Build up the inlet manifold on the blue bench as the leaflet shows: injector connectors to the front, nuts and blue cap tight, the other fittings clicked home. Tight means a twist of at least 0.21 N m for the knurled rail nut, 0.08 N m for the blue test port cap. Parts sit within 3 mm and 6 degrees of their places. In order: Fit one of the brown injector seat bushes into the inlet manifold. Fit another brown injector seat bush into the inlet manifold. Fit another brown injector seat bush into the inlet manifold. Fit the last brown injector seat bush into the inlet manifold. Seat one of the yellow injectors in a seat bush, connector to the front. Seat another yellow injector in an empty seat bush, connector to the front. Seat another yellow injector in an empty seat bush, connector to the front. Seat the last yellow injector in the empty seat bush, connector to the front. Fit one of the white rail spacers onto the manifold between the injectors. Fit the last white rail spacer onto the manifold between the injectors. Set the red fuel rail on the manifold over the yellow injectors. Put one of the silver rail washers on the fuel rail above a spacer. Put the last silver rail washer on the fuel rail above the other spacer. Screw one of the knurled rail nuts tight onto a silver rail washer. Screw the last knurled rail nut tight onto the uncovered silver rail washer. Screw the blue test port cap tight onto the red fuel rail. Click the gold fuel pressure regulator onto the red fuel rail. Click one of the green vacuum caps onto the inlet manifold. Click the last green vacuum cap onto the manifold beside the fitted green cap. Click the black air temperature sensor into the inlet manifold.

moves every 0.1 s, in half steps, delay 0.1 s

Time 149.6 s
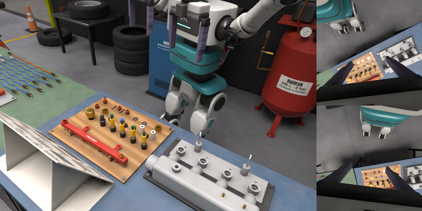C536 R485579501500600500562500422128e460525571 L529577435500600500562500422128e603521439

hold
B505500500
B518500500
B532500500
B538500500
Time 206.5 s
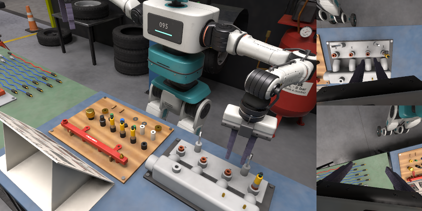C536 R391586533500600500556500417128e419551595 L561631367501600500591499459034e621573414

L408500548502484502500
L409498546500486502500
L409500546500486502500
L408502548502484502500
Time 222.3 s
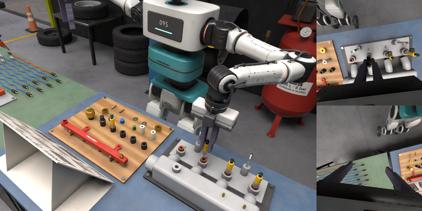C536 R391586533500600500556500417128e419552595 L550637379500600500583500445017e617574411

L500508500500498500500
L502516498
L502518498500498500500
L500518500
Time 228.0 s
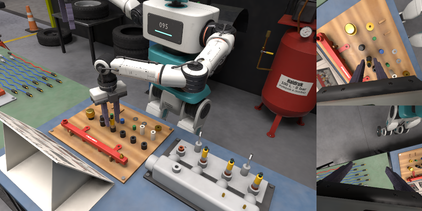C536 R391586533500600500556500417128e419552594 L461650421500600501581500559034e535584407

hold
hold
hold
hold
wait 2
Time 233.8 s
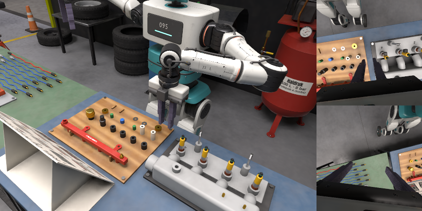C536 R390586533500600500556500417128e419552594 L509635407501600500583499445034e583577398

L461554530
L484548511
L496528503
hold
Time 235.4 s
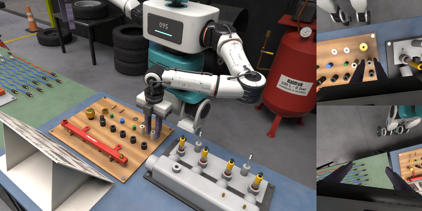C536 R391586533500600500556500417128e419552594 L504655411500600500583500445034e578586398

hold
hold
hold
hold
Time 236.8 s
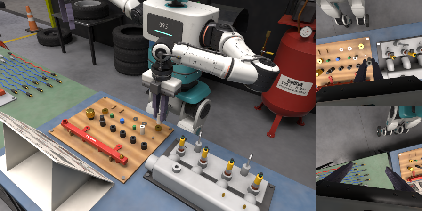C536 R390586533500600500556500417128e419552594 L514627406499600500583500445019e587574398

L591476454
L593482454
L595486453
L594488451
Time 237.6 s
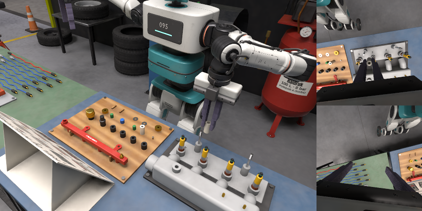C536 R391586533500600500556499417128e419552594 L558619385499600501583501445019e621573415

L594488451
L592486452
L591486454
L583490457
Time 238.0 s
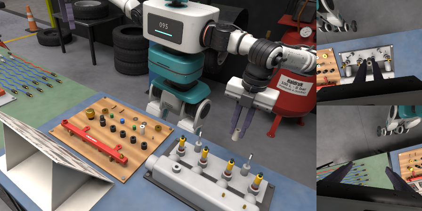C536 R391586533500600500556500417128e419552594 L576616375499600501583501445019e629573422

L561504470
L535516483
L515512491
hold
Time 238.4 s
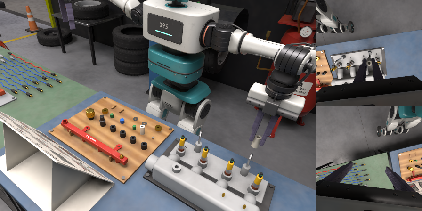C536 R391586533500600500556500417128e419552594 L585618371500600500583500445019e632572425

L500500500
hold
L500504500
L500516500
L498530500
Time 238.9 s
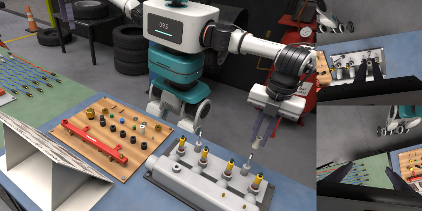C536 R391586533500600500556500417128e419552594 L585619371500600500583500445019e632572426

L498534500
L500532502
L500528502
L500528500
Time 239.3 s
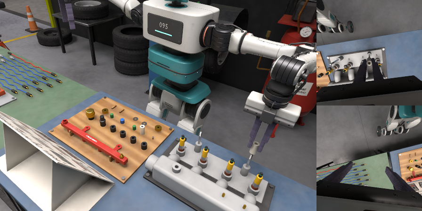C536 R391586533500600500556500417128e419552594 L585627371500600500583500445019e633572427

L500538500
L500550500
L500554500
L500548500
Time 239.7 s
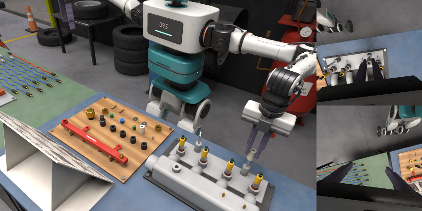C536 R391586533500600500556500417128e419552594 L585635371500600500583500445019e634572428

L500536500
L500524500
L500512500
hold
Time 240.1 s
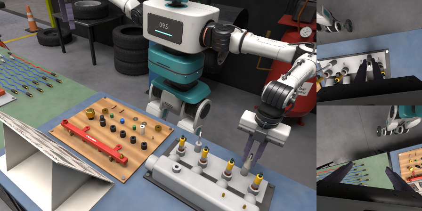C536 R391586533500600500556500417128e419552594 L585642371500600500583500445019e634572428

hold
L500502500500500500512
hold
hold
hold
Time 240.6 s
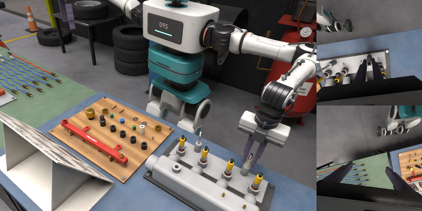C536 R391586533500600500556500417128e419552594 L585643371500600500583500445031e634572428

hold
hold
L500478500
L500454500
L498440500
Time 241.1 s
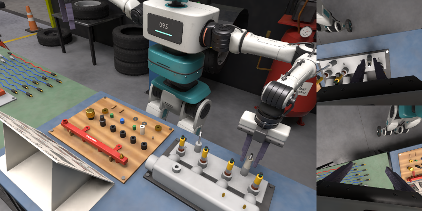C536 R391586533500600500556500417128e419552594 L585639371500600500583500445031e634572428

L493438503
L463456519
L432478536500500500503
L413492543
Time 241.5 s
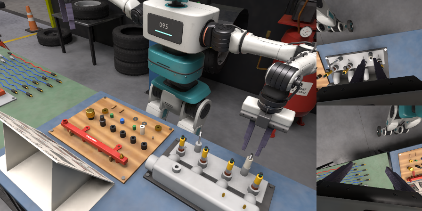C536 R391586533500600500556500417128e419552594 L577628375500600499583500445031e632572425

L409498548
L408500548
L408500548
L408500548
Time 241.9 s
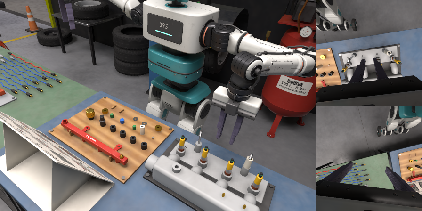C536 R391586533500600500556500417128e419552594 L559628384500600499584499445034e624574417

L408500548
L408498548e434506454
L409498548e428500455
L409500548
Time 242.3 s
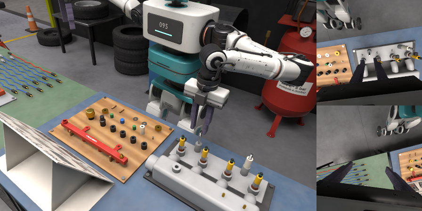C536 R391586533500600500556500417128e419552594 L539627395500600499584499445034e609576406

L407500546
L407498546
L409498548
L409500548
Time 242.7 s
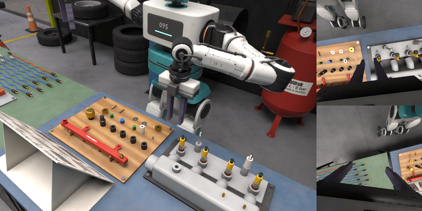C536 R391586533500600500556500417128e419552594 L519627405501600500584499445034e588577399

L409504546
L413518545
L422534541
L445554529e450520504
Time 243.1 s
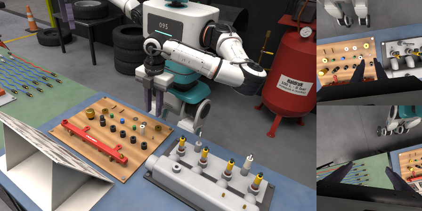C536 R390586533500600500556500417128e419552594 L497631416501600500584499445034e568580397

L465568517e473526505
L483562509e491528504
L494548503e502520502
L500524500
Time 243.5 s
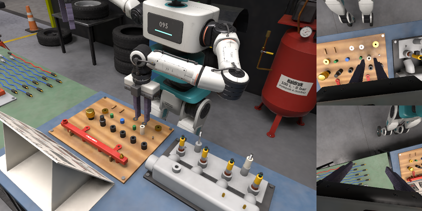C536 R391586533500600500556500417128e419552594 L492644419501600500584499445034e564585398

L500506500
hold
hold
L500514500
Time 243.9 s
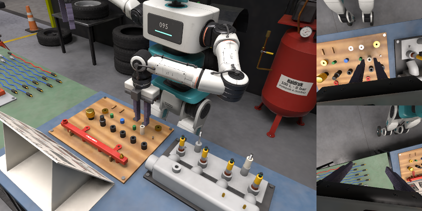C536 R391586533500600500556500417128e419552594 L492645419500600500583500445034e564585398

L502528498
L502534498
L500534498
L500532500
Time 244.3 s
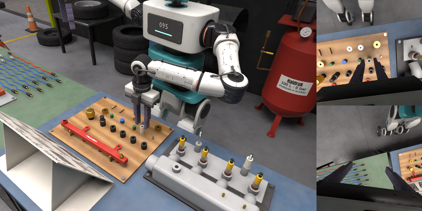C536 R391586533500600500556500417128e419552594 L492651419500600500584500445034e565588398

L500524500
L500512500
hold
L500500500
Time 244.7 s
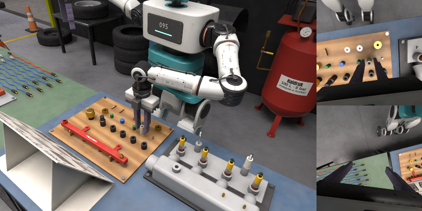C536 R391586533500600500556500417128e419552594 L493655419500600500583500445034e565590399

L500500500500500500466
hold
hold
hold
hold
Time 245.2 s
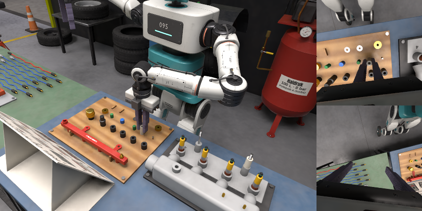C536 R391586533500600500556500417128e419552594 L493655419500600500583500445019e565590399

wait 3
L500478500
L504454499
L525440491
L549436480
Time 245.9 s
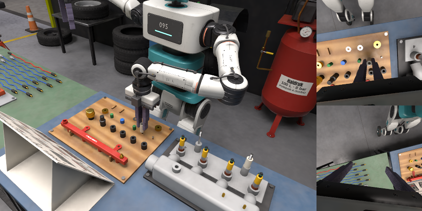C536 R390586533500600500556500417128e419552594 L495646418500600500583500445019e567586398

L568442471
L579450464
L585454463
L585456465e584472512
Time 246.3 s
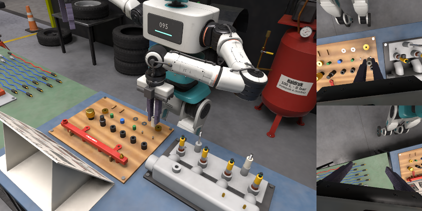C536 R391586533500600500556500417128e419552594 L511635411499600500583501445019e585581398

L585456465e585472518
L585456463
L585456463
L585456465
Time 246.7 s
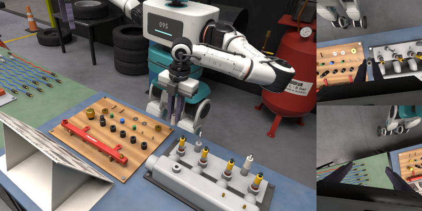C536 R391586533500600500556500417128e419552595 L528626404499600500583500445019e603576403

L581456466
L573462468
L555484477
L534504485
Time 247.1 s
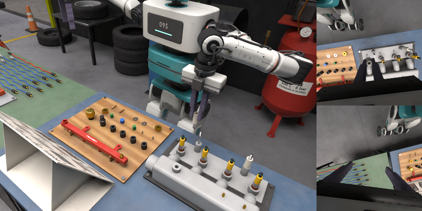C536 R391586533500600500556500417128e419552594 L544617397499600500583501445019e616573410

L515506493
hold
L500500500
hold
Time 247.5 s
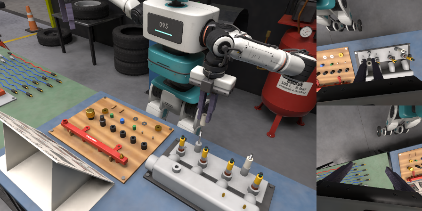C536 R391586533500600500556500417128e419552594 L547618396500600500583500445019e617573411

L500504500
L500518500
L500532500
L500534498
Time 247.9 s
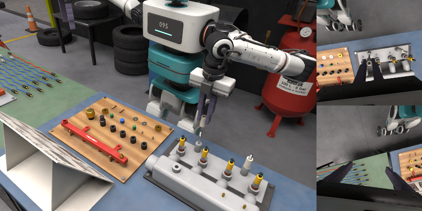C536 R391586533500600500556500417128e419552594 L548622396500600500583500445019e618574412

L498530498
L500528500
L500528500
L500538500
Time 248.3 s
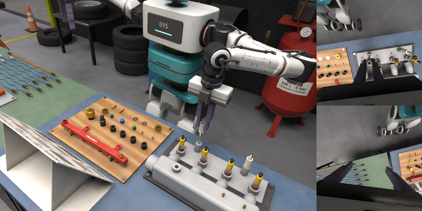C536 R391586533500600500556500417128e419552594 L547630395500600500583500445019e619575413

L500550500
L500552502
L500548500
L500536500
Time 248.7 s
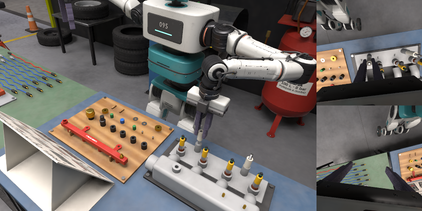C536 R391586533500600500556500417128e419552594 L547640396500600500583500445019e620576414

L500524500
L500512500
hold
hold
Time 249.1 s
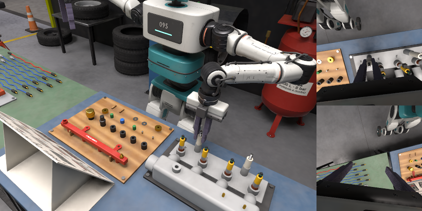C536 R391586533500600500556500417128e419552594 L547642396500600500583500445019e620577414

L500502500502500500512
hold
hold
hold
hold
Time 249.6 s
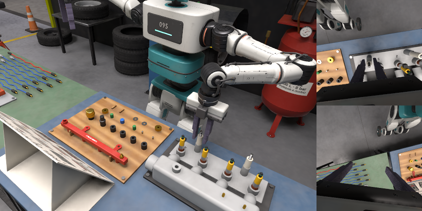C536 R391586533500600500556500417128e419552594 L548643396500600501583500445031e620577414

hold
L498478500
L498454500
L500440500500502500500
L496438499500508500500
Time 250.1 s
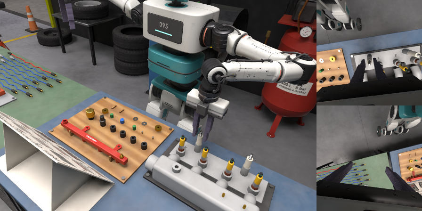C536 R391586533500600500556500417128e419552594 L547634396500600500583500444031e620576413

L469450500500520500500
L443470503500530500509e446500462
L425492502500534500500e433502458
L419506503500536500500
